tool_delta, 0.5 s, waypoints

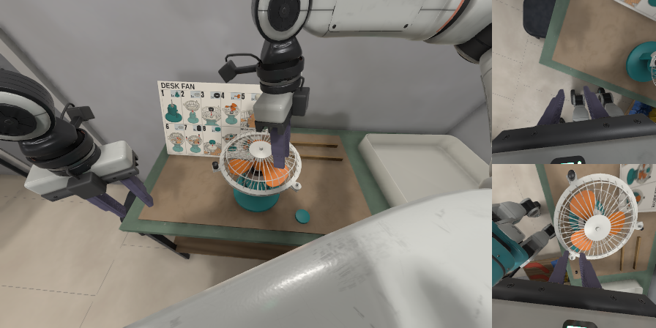R 84 291 253, 17 98 -7, 40 0 92, 27. L -260 360 164, 0 100 0, 91 0 42, 49. Base. Head -21 51. Camera 581, 0 78 63, 100 0 0

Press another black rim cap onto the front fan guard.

R374525542507502535500 L500500500500500500500 B500500500
